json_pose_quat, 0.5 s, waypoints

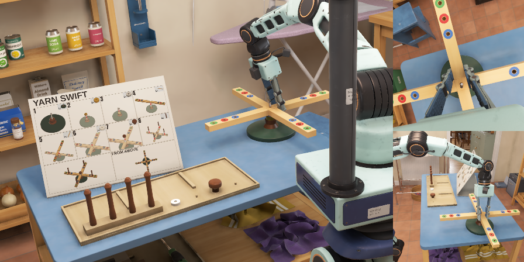R 706 -29 914, 4 -27 -96, -98 -18 1, 31. Camera -1073 648 1677, 89 -19 -40, -25 -96 -9
{"arm": {"position": [0.706, -0.029, 0.914], "rotation": [0.091, 0.762, -0.633, 0.104], "gripper": 0.031}}

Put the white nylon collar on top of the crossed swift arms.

{"arm": {"position": [0.706, -0.029, 0.919], "rotation": [0.089, 0.761, -0.633, 0.107], "gripper": 0.044}}
